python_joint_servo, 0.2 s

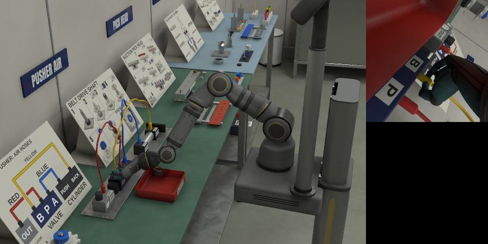R joints -1 52 30 101 3 -42 -108, 619 246 69, 93 -21 -29, 20 98 -7, 1, tips 13 29 89, 15 49 92, 6 38 52. Torso joints 569. Camera -167 1662 1058, 30 -84 -44, -94 -33 -2
arm.servo_j([-0.017, 0.904, 0.530, 1.759, 0.044, -0.734, -1.894])
arm.gripper.move(0.001)
arm.move_thumb(0.013, 0.029, 0.089)
arm.move_index(0.015, 0.049, 0.092)
arm.move_middle(0.006, 0.038, 0.052)
torso.move(0.569)

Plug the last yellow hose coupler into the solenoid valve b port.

arm.servo_j([-0.018, 0.890, 0.528, 1.766, 0.051, -0.725, -1.897])
arm.gripper.move(0.000)
arm.move_thumb(0.017, 0.050, 0.076)
arm.move_index(0.020, 0.026, 0.075)
